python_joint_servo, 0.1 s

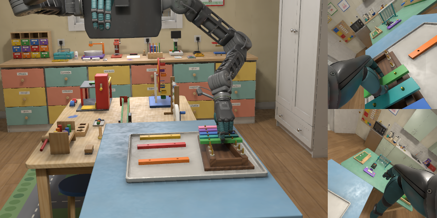R joints 90 20 -71 86 56 -91 60, 625 -28 498, 0 0 -100, 100 0 0, 96, tips 15 -12 123, 21 106 124, 4 106 125, -13 107 122. L joints -12 54 -19 109 20 -44 41, 446 354 68, 2 0 -100, -100 -2 -2, 15, tips 15 -27 124, 15 -69 126, 7 -45 63, -10 -43 55. Torso joints 455. Camera 1924 67 555, -97 5 -24, 6 100 -2
right.servo_j([1.577, 0.353, -1.244, 1.498, 0.972, -1.592, 1.039])
right.gripper.move(0.096)
right.move_thumb(0.015, -0.012, 0.123)
right.move_index(0.021, 0.106, 0.124)
right.move_middle(0.004, 0.106, 0.125)
right.move_ring(-0.013, 0.107, 0.122)
left.servo_j([-0.201, 0.938, -0.338, 1.901, 0.346, -0.773, 0.718])
left.gripper.move(0.015)
left.move_thumb(0.015, -0.027, 0.124)
left.move_index(0.015, -0.069, 0.126)
left.move_middle(0.007, -0.045, 0.063)
left.move_ring(-0.010, -0.043, 0.055)
torso.move(0.455)

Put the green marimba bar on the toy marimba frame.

right.servo_j([1.576, 0.354, -1.244, 1.501, 0.972, -1.593, 1.040])
left.servo_j([-0.207, 0.941, -0.335, 1.907, 0.345, -0.774, 0.721])
left.gripper.move(0.021)
left.move_thumb(0.015, -0.020, 0.125)
left.move_ring(-0.010, -0.044, 0.055)
